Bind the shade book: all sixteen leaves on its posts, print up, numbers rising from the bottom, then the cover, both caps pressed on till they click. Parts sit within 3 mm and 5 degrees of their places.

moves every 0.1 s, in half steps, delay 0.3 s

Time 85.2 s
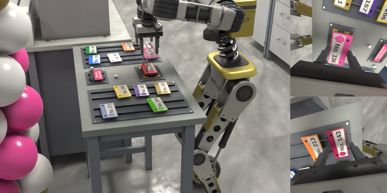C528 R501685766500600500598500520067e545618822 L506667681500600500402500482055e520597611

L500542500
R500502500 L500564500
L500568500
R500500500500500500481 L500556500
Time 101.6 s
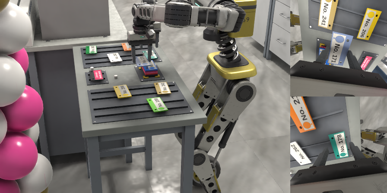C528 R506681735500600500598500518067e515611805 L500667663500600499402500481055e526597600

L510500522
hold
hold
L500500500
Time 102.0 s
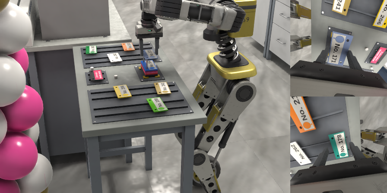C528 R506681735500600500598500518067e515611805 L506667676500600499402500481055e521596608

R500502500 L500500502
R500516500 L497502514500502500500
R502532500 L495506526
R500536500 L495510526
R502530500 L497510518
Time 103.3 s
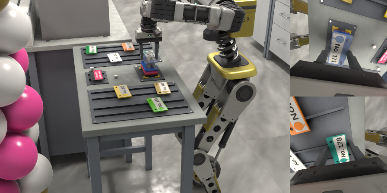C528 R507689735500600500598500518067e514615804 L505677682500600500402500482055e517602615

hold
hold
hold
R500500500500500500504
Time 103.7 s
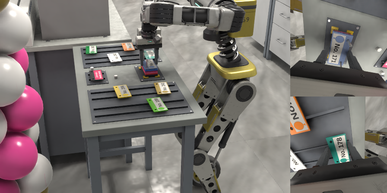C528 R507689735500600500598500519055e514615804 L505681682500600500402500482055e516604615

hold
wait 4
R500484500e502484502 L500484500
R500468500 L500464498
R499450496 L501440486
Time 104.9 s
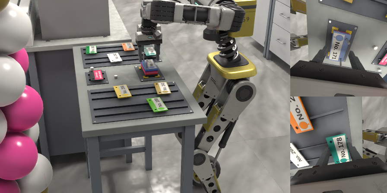C528 R506681734500600500598500519055e514610804 L505672680500600500402500482067e519598611

R495466411 L507512400500496498500
R494476403e443472404 L509518400
R495484399e450476397 L509520400500498500500
R495490399e460482401 L509522400500498500500
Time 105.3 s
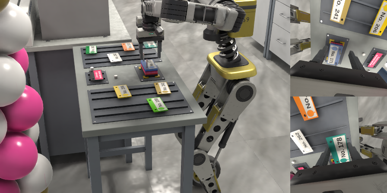C528 R506670724500600500598500519055e506605795 L507667665500600500402500481067e528596597

R493496407 L507522401
R494498427 L507522401498498500500
R497500453 L507520401498496500500
R498500477 L509520400
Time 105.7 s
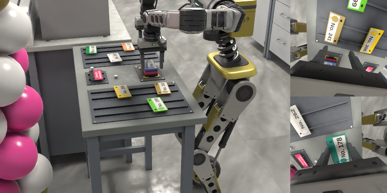C528 R504666700500600501598500519055e494599768 L509672640500600501402500478067e547603578

L509520402e575518470
L506520403498496500500e568518476
L505518409e563516481
L506516428e549512487
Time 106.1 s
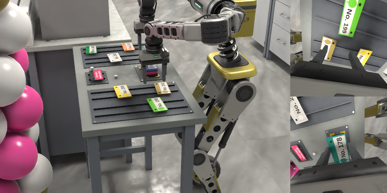C528 R504666691500600500598500519055e493600762 L510677619500600501403500477067e564608570

L503510452
L500504478
hold
L500500500
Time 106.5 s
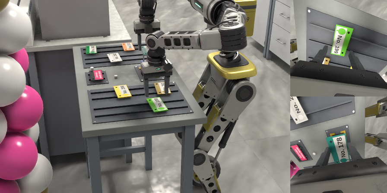C528 R504666691500600500598500519055e493600762 L512680603500600500403500475067e573610567

hold
R500500498
R503504486
R507508475
R507510475
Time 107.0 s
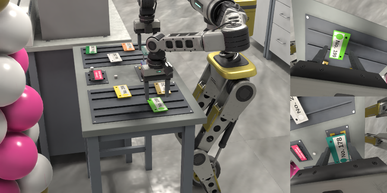C528 R504666691500600500598500519055e493599762 L512681600500600500403500475067e574611567

R503512482
R502516492
R500520498
R500532500
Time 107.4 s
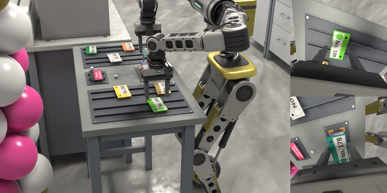C528 R505668687500600500598500519055e492600757 L512681600500600500403500475067e574611567

R500544500
R500544500
R500536500
R500522500
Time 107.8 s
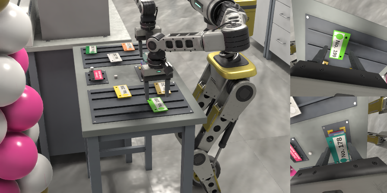C528 R505675686500600500598500519055e491604755 L512681600500600500403500475067e574611567

R500510500500500500512
R500502500
hold
hold
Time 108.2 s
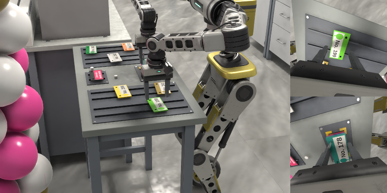C528 R505680686500600500598500519067e490607755 L512681600500600500403500475067e574611567

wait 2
R500484500
R498464502
R485442513
R470432529500502500500
R448454547
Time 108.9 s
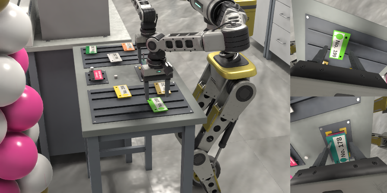C528 R505678686500600500598500519067e491605755 L512681600500600500403500475067e574611567

R431484562e515494568
R424506569500502498500
R421512570
R421516570500502500500
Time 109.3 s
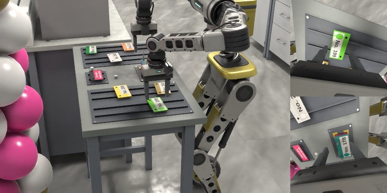C528 R497667694500600500598500518067e493601767 L512681600500600500403500475067e574611567

R423516571
R424518569502502502500
R422518569502502502500
R422518569500502500500
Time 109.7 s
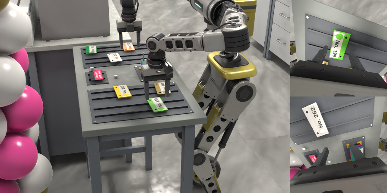C528 R482669707501600499599499517067e496604777 L512681600500600500403500475067e574611567

R424518569500502500500e510506520
R424516569
R424514569500502502500
R424516569
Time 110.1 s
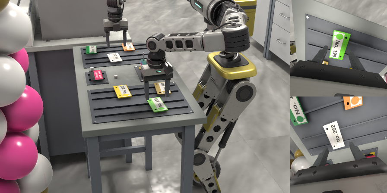C528 R465673722501600500599499516067e499608785 L512681600500600500403500475067e574611567

R422518569502502500500
R424518567502502500500
R429516562
R444512548500502502500
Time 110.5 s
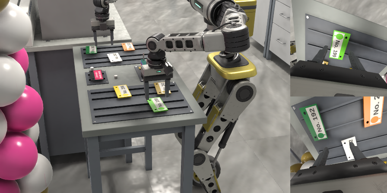C528 R447677739501600499599500514067e499611786 L512681600500600500403500475067e574611567

R463508532
R481502515
hold
hold
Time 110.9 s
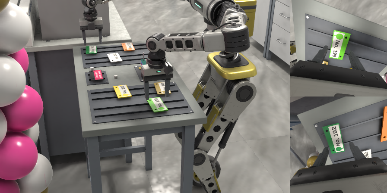C528 R433680751501600500599499513067e497614782 L512681600500600500403500475067e574611567

hold
hold
hold
R502518500
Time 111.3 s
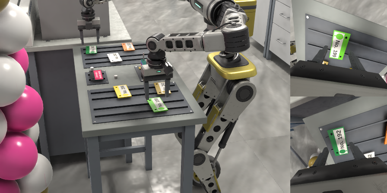C528 R432681752500600500599500513067e497614781 L512681600500600500403500475067e574611567

R502534500
R502536500
R502528500
R502520500
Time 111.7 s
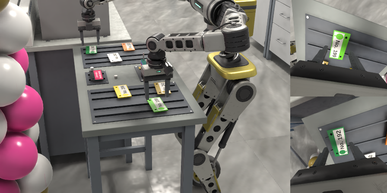C528 R432683752500600500599500513067e497615781 L512681600500600500403500475067e574611567

R500514500
hold
hold
R500500500500500500481
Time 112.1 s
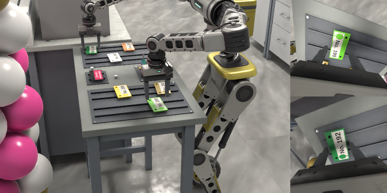C528 R432689752500600500599500512067e497618781 L512681600500600500403500475067e574611567

hold
hold
hold
R500498498
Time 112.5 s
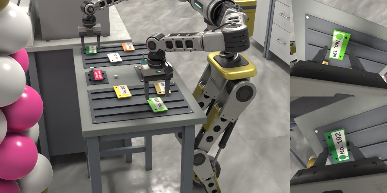C528 R432689752500600500599500513055e497618781 L512681600500600500403500475067e574611567

R503482496
R510466492500498500504
R534458472
R559460448
R574466435e514472523
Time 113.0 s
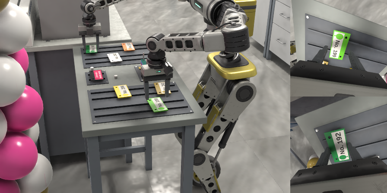C528 R433687752500600500599500513055e497618781 L512681600500600500403500475067e574611567

R578472431500498498500e508472512
R581476430
R581476428
R581476428498498500500
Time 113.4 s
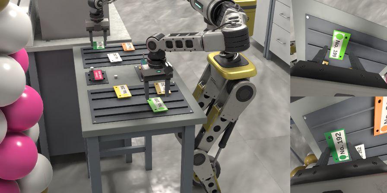C528 R447678739500600500599500514055e500611787 L512681600500600500403500475067e574611567

R579476428
R579474430500498498500
R579474430500498498500
R581478428e485478461
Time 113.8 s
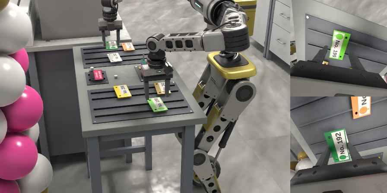C528 R463674725500600500599500515055e500608787 L512681600501600500403500475067e574611567

R581482428500498500500e484478456
R581486428e482484448
R581490428498498500500e483484442
R581496428498498498500
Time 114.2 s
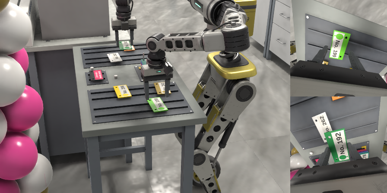C528 R482668708500600500599500516055e497603778 L512681600500600500403500475067e574611567

R578498431500498498500
R561498447
R539498465
R519500483
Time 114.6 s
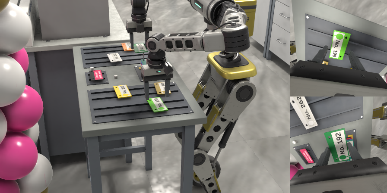C528 R499667693500600500598500518055e493600764 L512681600500600500403500475067e574611567

hold
hold
hold
R503502484 L500516500
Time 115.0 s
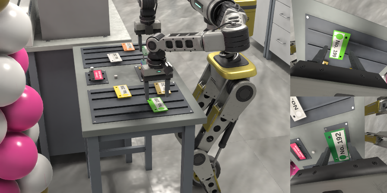C528 R505667688500600500598500518055e492599758 L512681600500600500403500475067e574611567

R506506471 L500530500
R505510472 L500534498
R501512484 L500528500
R502514492 L500520500
R500520498 L500514500
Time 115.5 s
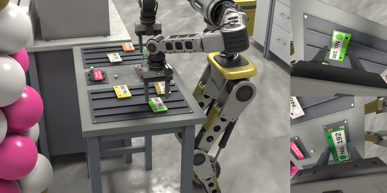C528 R505667684500600500598500518055e492600754 L512685600501600500403501475067e573612567

R500530500
R500540500 L500502500
R500538500
R500532500 L500500500500500500481
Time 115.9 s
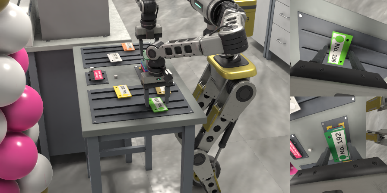C528 R506671683500600500598500518055e491603752 L512689600500600500403500475067e572613567

R500520500
R500510500500500500512
hold
hold
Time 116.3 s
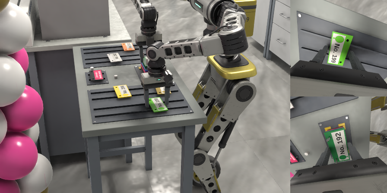C528 R506678683500600500598500518055e490606751 L512689600500600500403500475066e572613567

hold
L500500500500500500504
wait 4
R500480500 L500484502
R497460506 L500468510
R491444527 L497458538
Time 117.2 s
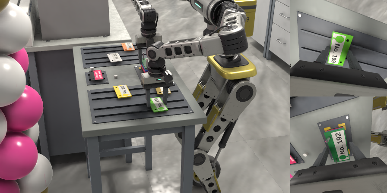C528 R506680683500600500598500518067e490607751 L512689600500600500403500475055e572613567

R482442554e514462568 L495456568e464476507
R472464580 L493462588500502500500e446470516
R467492600500500500500 L494468597500504500500
R466512605 L493472599
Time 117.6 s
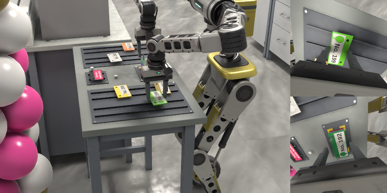C528 R504671687500600500598500518067e491603755 L511682605500600500403500475055e571612567

R466518605 L493472599502502500500
R466522603 L493474599502502500500
R466522603e550520589 L493474599502504500500
R464524603e557516586 L493474599
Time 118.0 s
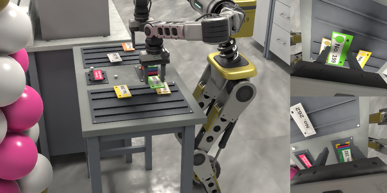C528 R496670710500600500598500518067e498603782 L510674628500600499403500477055e554604574

R464522603 L493476599500502500500
R464522603 L493480599500502500500
R466522603 L493486600e435476575
R466522601 L493492600502504500500
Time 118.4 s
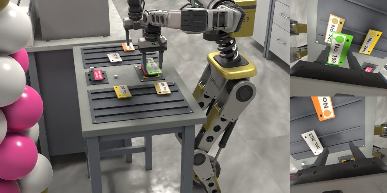C528 R489674733500600500598500518067e511607800 L508669650500600500402500479055e538599586

R467520598 L492494594
R473516576 L494498572
R482512552 L497498546
R491506525 L498500522
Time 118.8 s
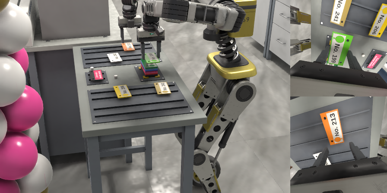C528 R482679752500600500598500518067e521611810 L507667669500600500402500481055e527596599

hold
L500500500
hold
hold
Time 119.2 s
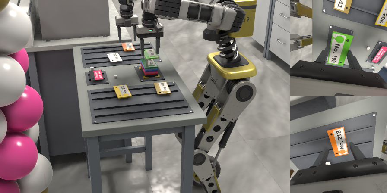C528 R479681761500600500598500518067e527613814 L506667677500600500402500481055e521596608

hold
L497502514
L495506528500502500500
L495510528
L497512516
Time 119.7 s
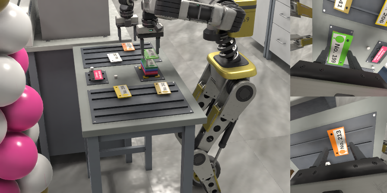C528 R479681761500600500598500518067e527613814 L507667677500600500402500481055e521596608

L497514506
L500518502
L500528500
L500536500
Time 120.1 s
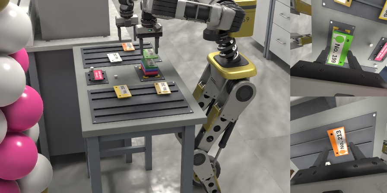C528 R479681761500600500598500518067e527613814 L506669682500600500402500482055e518597613

L500534500
L502528500
L500518500
L500508500500500500512
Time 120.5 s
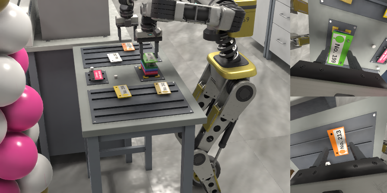C528 R479681761500600500598500518067e527613814 L505675682500600500402500482055e517601614

hold
L500500500
hold
hold
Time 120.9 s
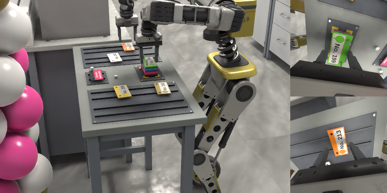C528 R479681761500600500598500518067e527613814 L505678682500600500402500482067e517602614

hold
L500482498
L495462493
L482446468500498500500
L469446441
L457468418500498500500e536486440
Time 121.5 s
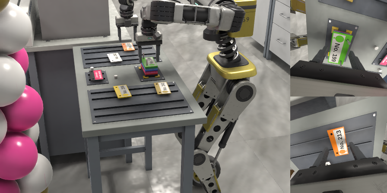C528 R479681761500600500598500518067e527613814 L505676682500600500402500482067e517601614

L451496407500498500500e536500440
L447516404500496500500
L449526405
L449534405498496500500
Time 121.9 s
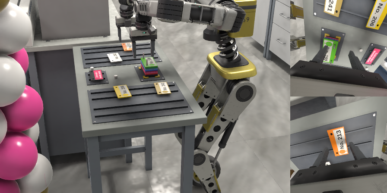C528 R479681761500600500598500518067e527613814 L498667668500600500402500481067e523597604

L449536407
L450538409500498500500
L453536414500498500500
L464528430
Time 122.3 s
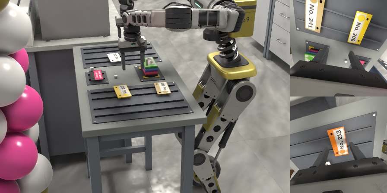C528 R479681761500600500598500518067e527613814 L487673648500600500402500478067e529602593

L476520453500498502500
L488510477
L495502493
L498498502498500500500
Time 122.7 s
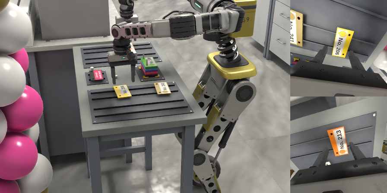C528 R479681761500600500598500518067e527613814 L478680631500600501403500477067e533608588

L500500502
hold
hold
hold
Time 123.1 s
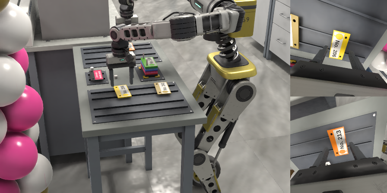C528 R479681761500600500598500518067e527613814 L477681630500600500403500476067e533608588

L500514500
L500530500
L500534500
L500526500
L500520500
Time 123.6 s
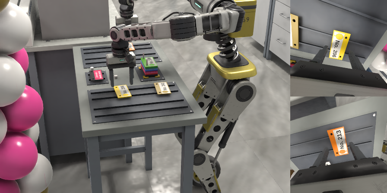C528 R479681761500600500598500518067e527613814 L477682630500600500403500476067e533609588

L498514500
Le497494504
hold
hold
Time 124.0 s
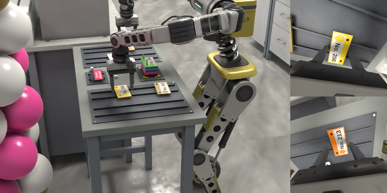C528 R479681761500600500598500518067e527613814 L477688630500600500403500476067e532612588

L502500502500500500481
hold
L500500500
hold
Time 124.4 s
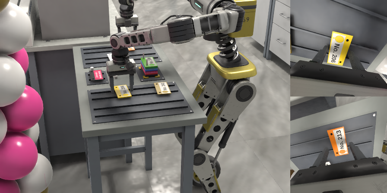C528 R479681761500600500598500518067e527613814 L477689630500600500403500476067e532611589

L500498500
L502484502
L504464509502500500504
L517448528
L531438551500502500500
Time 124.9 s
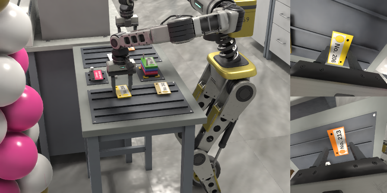C528 R479681761500600500598500518067e527613814 L477688630500600500403500476055e532610589

L542438567
L547444576500502498500
L550454579500504498500
L551464583
